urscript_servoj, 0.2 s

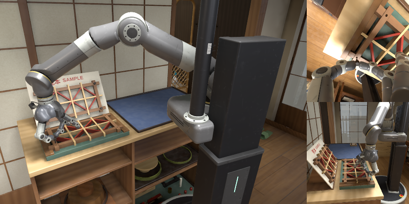R joints -79 56 -9 68 -13 67 100, 265 653 886, 4 -3 -100, 67 -74 5, 6, tips 0 -17 158, 30 110 168, 0 12 160, -30 111 168. Torso joints 777. Base. Camera -650 575 1432, 84 -36 -41, -38 -93 3
servoj([-1.3717, 0.9760, -0.1555, 1.1922, -0.2216, 1.1768, 1.7442])
rq_move(245)
set_thumb([0.000, -0.017, 0.158])
set_index([0.030, 0.110, 0.168])
set_middle([0.000, 0.012, 0.160])
set_ring([-0.030, 0.111, 0.168])
set_torso([0.777])
set_base([0.000, 0.000, 0.0000])

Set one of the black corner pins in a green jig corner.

servoj([-1.3784, 0.9868, -0.1614, 1.1869, -0.2263, 1.1742, 1.7530])
rq_move(255)
set_thumb([0.000, -0.012, 0.155])
set_index([0.030, 0.111, 0.168])
set_middle([0.000, 0.004, 0.157])
set_base([0.000, 0.000, 0.0001])
